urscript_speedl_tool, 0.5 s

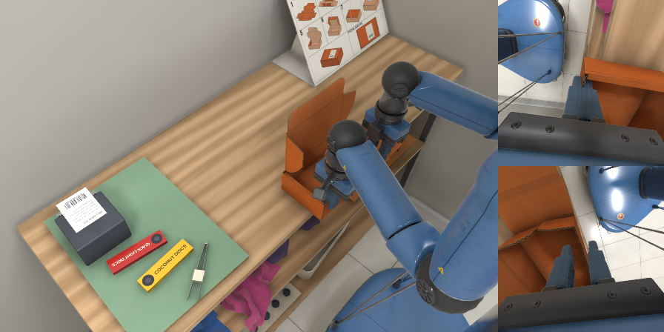R 306 793 677, -1 100 -6, 60 -4 -80, 24. L 187 839 567, 0 100 0, -68 0 73, 2. Base. Camera 890, -1 78 63, 100 1 0

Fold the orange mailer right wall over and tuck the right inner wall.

speedl(in_tool([0.114, -0.017, -0.012, -0.34, -0.50, 1.04]), a=5) # right
rq_move(189) # right
speedl(in_tool([0.000, 0.000, 0.000, 0.00, 0.00, 0.00]), a=5) # left
rq_move(254) # left
set_base([0.000, 0.000, 0.000])
